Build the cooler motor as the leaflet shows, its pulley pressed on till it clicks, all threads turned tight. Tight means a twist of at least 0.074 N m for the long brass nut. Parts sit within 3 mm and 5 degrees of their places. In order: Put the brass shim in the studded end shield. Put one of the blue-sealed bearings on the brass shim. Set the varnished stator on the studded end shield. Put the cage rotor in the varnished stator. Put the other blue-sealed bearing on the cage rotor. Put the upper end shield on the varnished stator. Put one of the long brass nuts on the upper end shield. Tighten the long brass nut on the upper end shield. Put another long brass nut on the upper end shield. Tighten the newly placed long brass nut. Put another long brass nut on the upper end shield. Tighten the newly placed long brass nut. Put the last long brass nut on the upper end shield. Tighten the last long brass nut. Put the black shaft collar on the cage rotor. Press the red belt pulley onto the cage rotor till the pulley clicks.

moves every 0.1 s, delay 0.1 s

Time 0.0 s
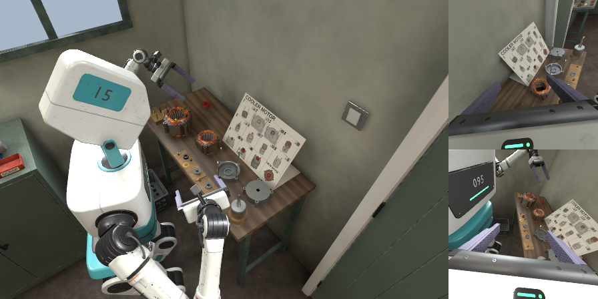C547 R475691387474552582592488537128e480717289 L456694530580558482472509404128e357706510

hold
R500497500 L500497500
R500490500e501490500 L500490500e500491500
R500482500e500482500 L500482500e500482500
R500477500e500478500 L500477500e500477500
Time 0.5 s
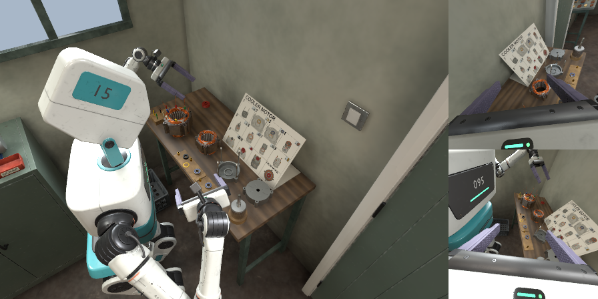C547 R475688387474552582592488537128e481715289 L456691530580557482472509404128e358705510

R500477500e501477501 L500477500e501477501
R500479500e500479500 L500479500e500479500
R500486500e497484499 L500485500e498483498
R500494500
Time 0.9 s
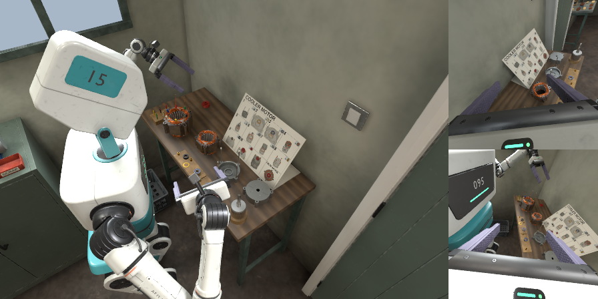C547 R475678387474552582592488537128e481705289 L456681530580558482472509404128e358695511

hold
hold
hold
hold
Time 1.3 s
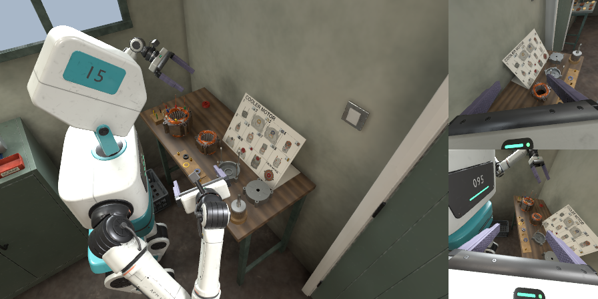C547 R475678387474552582592488537128e480703289 L456681530580558482472509404128e357693510

hold
R500500500 L501500500501500500500
L502500501502500499500
L503500503505501498500
L504500504507501498500
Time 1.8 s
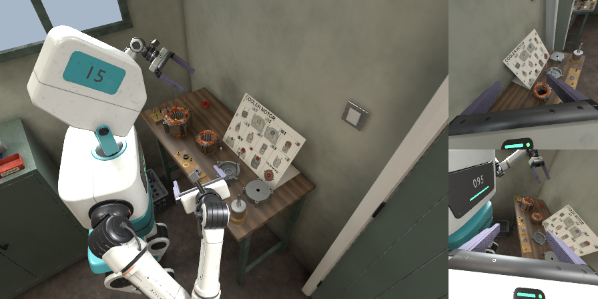C547 R475678387474552582592488537128e480703289 L457681530580557483472512405128e357693510

L505500506509501497500e504506499
L507500507512502496500e506509499
L509499508515502496500e506509499
L510498509517502496500e506509499
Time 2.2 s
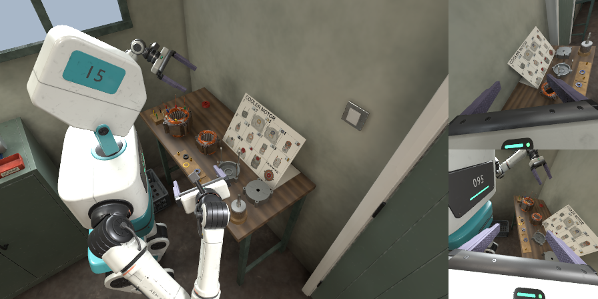C547 R475678387474552582592488537128e480703289 L460681533583555490470528409128e359695510

L512496509520502495500e507510499
L513494510522503494500e508512498
L514490510525503493500e510513498
L516486510528503493500e512513498
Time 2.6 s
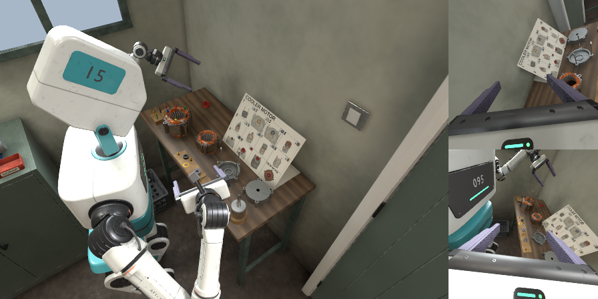C547 R475678387474552582592488537128e480703289 L465678537587550503470557424128e362700509

L517482508530503494500e514513499
L518477507533503493500e517513499
L519472504535502492500e519514498
L522465501537501492500e521513499
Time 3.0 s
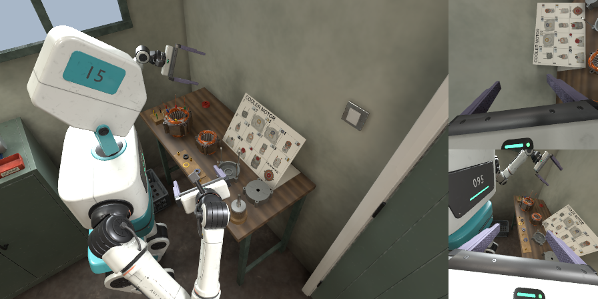C547 R475678387474552582592488537128e480703289 L473670541592535520475588461128e368705509

L525461495535499491500e522509500
L529465489526497490500e519505502
L531474485517497490500
L530484483510497491500e509497504
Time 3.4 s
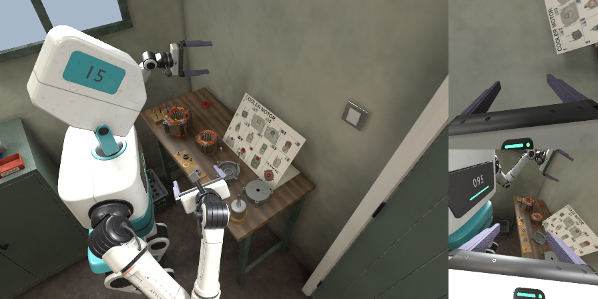C547 R475678387474552582592488537128e480703289 L484654538594510533488599504128e377709509

L525493484507496493500e504496503
L518501487506495495500e500497502
L509507494506493497500e496498501
L500510502507490499500e493498500
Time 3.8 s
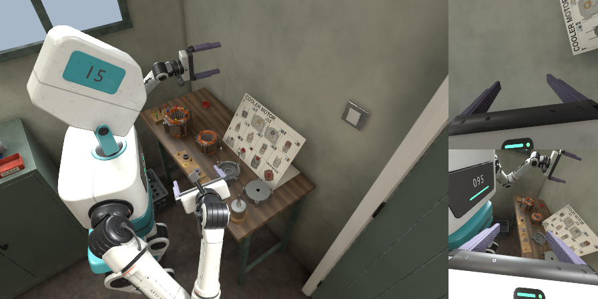C547 R475678387474552582592488537128e480703289 L494652531592497539496599515128e379707511

L493509506507487499500e491497500
L489506507507487498500e491498499
L487501506509488497500e491497499
L490493503513489496500e493495501
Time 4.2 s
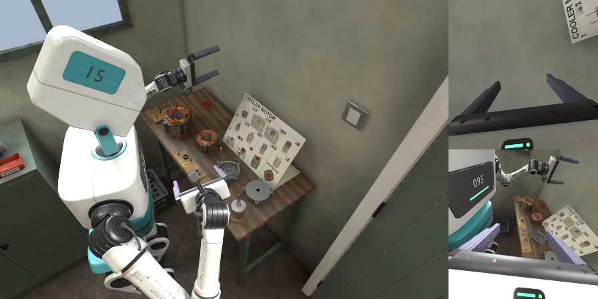C547 R475678387474552582592488537128e480703289 L491656533583490554495597525128e376706511

L499483495522494496500e497493502
L515476485534499501500e501494504
L530479476543503507500e507494505
L538487469548506511500e509493506
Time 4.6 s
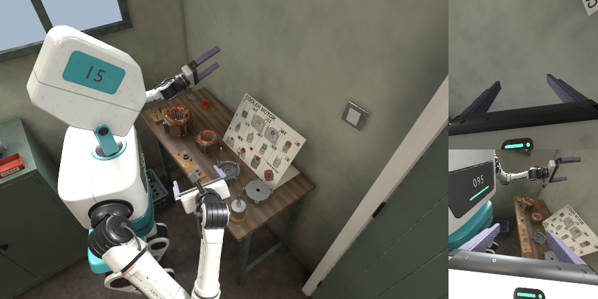C547 R475678387474552582592488537128e480703289 L494648529580467550495579561128e374704511

L539500465549506513500e508493506
L537512462549506514500e509493505
L535520458551507514500e510491506
L530522452553509512500e512491507
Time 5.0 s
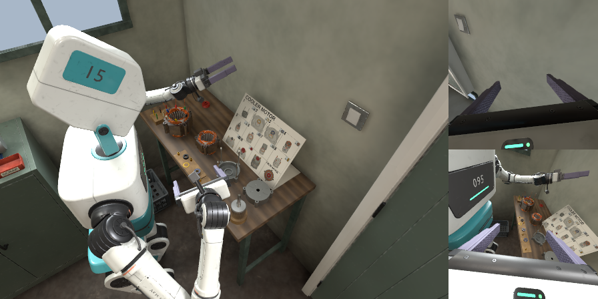C547 R475678387474552582592488537128e480703289 L511650514590460514492516598128e378701514

L522516444555510508500
L513506439555511503500
L505500442552511499500
L500500450549510497500
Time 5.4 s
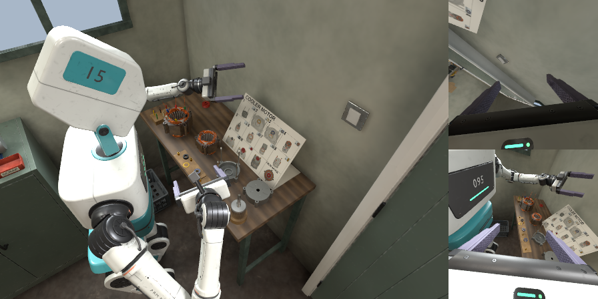C547 R475678387474552582592488537128e480703289 L519656492593472476506447584128e385697517

L498505459547508497500
L496510469546507497500
L496514480545507497500
L496517490543506498500e510485504
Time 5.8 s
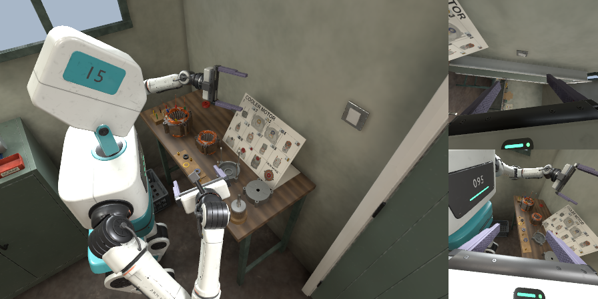C547 R475678387474552582592488537128e480703289 L518659473587500451509402518128e391689520

L496518499541505498500e507482504
L495518508540504499500e506483503
L495517515538503500500e504484503
L495515522535502501500e501484503
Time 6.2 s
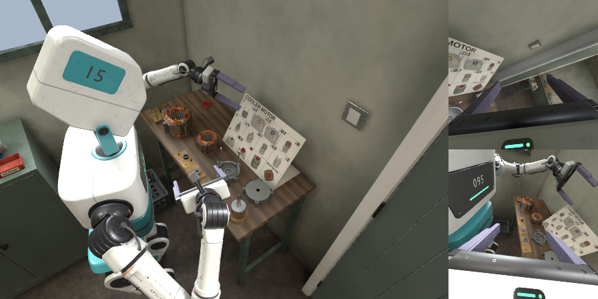C547 R475678387474552582592488537128e480703289 L516667474584529454506410456128e394682522

L493514526533501503500e502486502
L491517527532500505500e503487501
L489525526530499508500e502488501
L486534523526498511500e500490501
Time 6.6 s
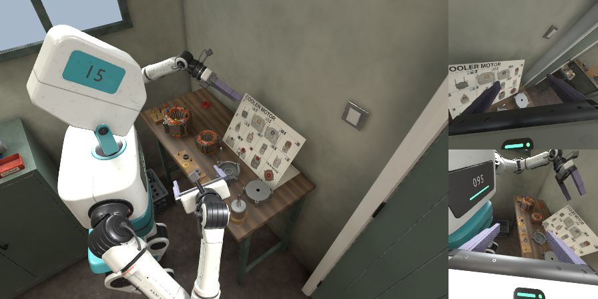C547 R475678387474552582592488537128e480703289 L513674485581552473510443418128e395675523

L484539518521497513500e500493501
L484538513517497512500e502495500
L484535511514497511500e501497500
L484531510511497510500e500497500
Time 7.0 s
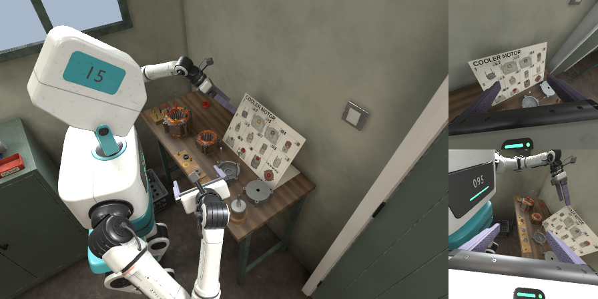C547 R475678387474552582592488537128e480703289 L506690493571571496520474406128e395672523

L485526509510497509500e502498500
L487522508509497508500e503499500
L489518507507497506500e501499500
L490514506506498505500e501498500
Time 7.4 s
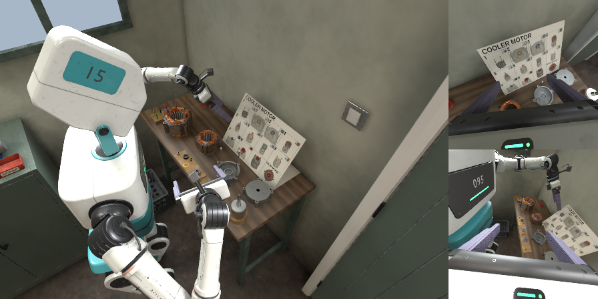C547 R475678387474552582592488537128e480703289 L500701497561579510527491404128e395671523

L491511506505498504500e500499500
L493507504504498503500e501500500
L495505503503499502500e500500500
L498503502e500499500
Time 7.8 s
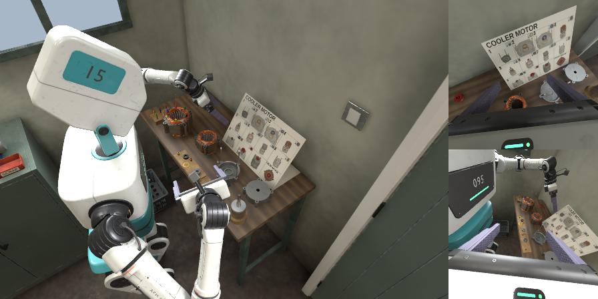C547 R475678387474552582592488537128e480703289 L496705499557581517530499405128e395671523

hold
L500500500
hold
hold
R505503497499503500500 L496504498500500501460
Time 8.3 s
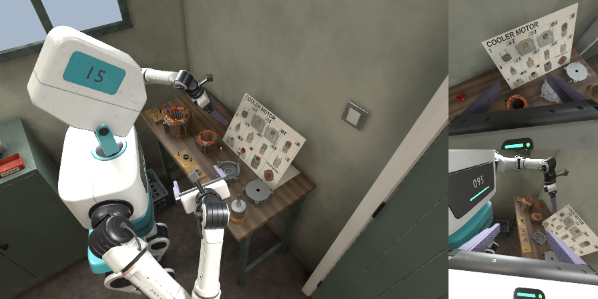C547 R475678387474552582592488537128e480703289 L496706499556581517530500405128e395671523

R511507494498507500500 L491511495500500503460
R521513488497514500500 L483520491499501506460
R531518483496521500500 L475529487497502508500
R539523479494527501500 L470535484496503510460
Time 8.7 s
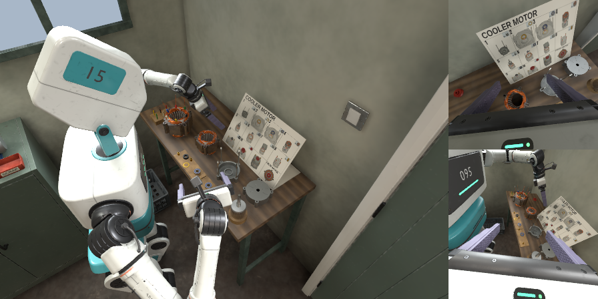C547 R482682383487554583597489523128e476703284 L491712497551584516529500404116e394671523

R543526476492531502500 L467539483497504512460
R545527474492534503500e476492477 L466540482497504514460
R545526472492536504500e482491483 L465540483496504514475
R543526471493537505500 L465539483496504514500
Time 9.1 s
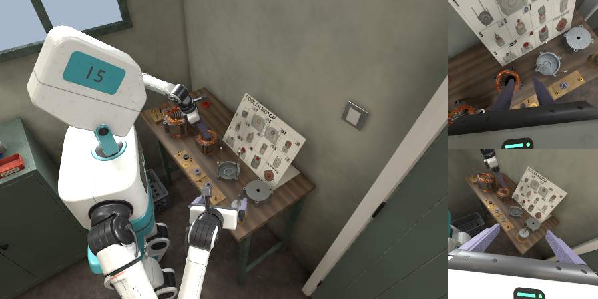C547 R499692374518562576598492483128e465701272 L478727490538592510525500403050e389672523

R542526471494536506500 L465539482497504515500
R542526471495536507500 L466539482497504515500
R541526470495535507500 L466538483497504514500
R537524471497532507500 L467537485498503512500
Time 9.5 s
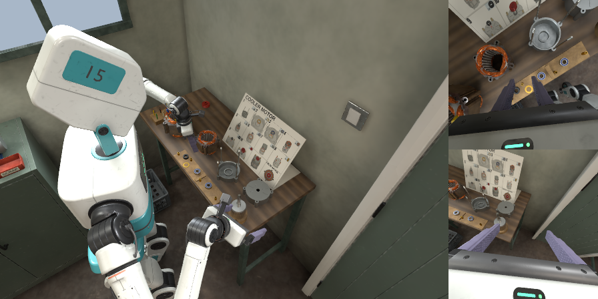C547 R520705360550573547571497430128e463697269 L461746481515599503518500402046e389675523

R534522474498528506500 L471535486499503510500
R528519479499522505500 L480530490499502508500
R521514484499517504500 L488525494499501506500
R514509489499511502500 L494519497
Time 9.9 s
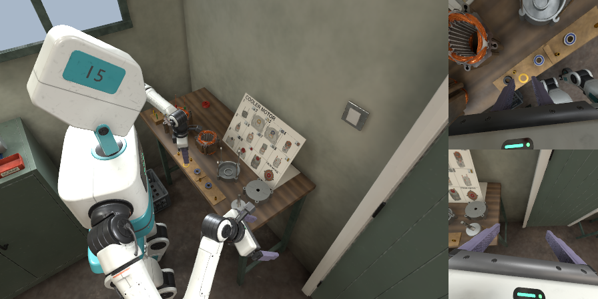C547 R533714350557578525540500408128e468699273 L450761476501600501514501401046e391679522

R508506494499506501500 L499512500
R503503497
hold
L500500500
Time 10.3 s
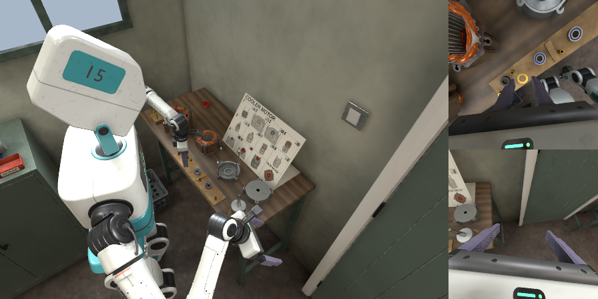C547 R536716347558580519532500405128e470700276 L449765476500600500514500401046e392682522

hold
hold
L500503501
L501507502
L501512501
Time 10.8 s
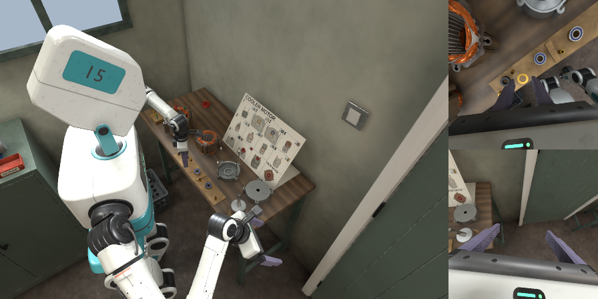C547 R536716347558579519532500405128e470700275 L449766476500600500514500401046e392682522

L501514501
L500512500
L500508500
L500504500
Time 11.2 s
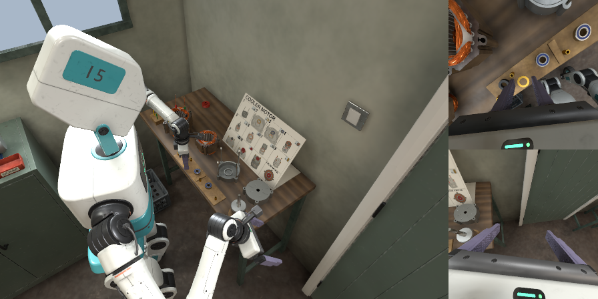C547 R536716347558579519532500405128e470700275 L450771476500600500514500401046e393684521

hold
hold
L500501500500500500484
hold
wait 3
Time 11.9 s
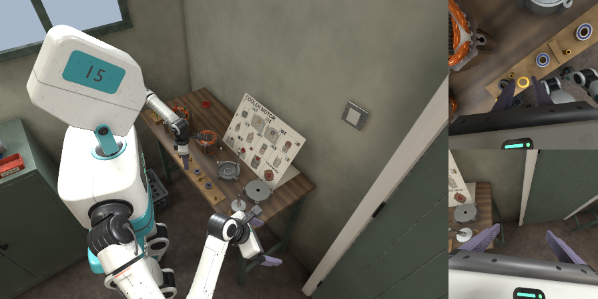C547 R536716347558579519532500405128e470700275 L450772476500600500514500401036e393684521

hold
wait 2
L500494500
L500486500500501500500
L503474499500502500500
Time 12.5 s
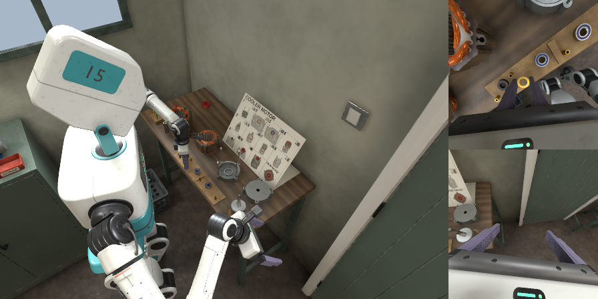C547 R536716347558579519532500405128e470700275 L450771476500600500514500401033e393684521

L507463499500503500500
L516458497500504500500e513491501
L524458495500504500500e525493499
L533461493500505501500e535499497
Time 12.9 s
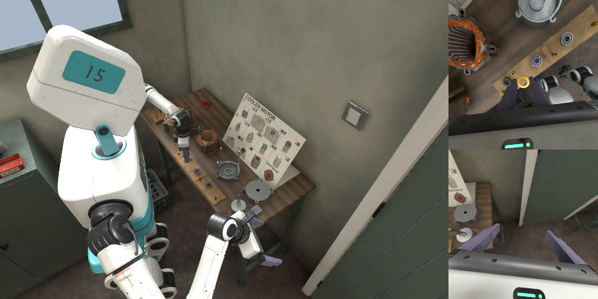C547 R536716347558579519532500405128e470700275 L453756476500600500510500400033e395680522

L538466492500505501500
L542472490500505500500
L544476490500505500500
L546480490500505500500
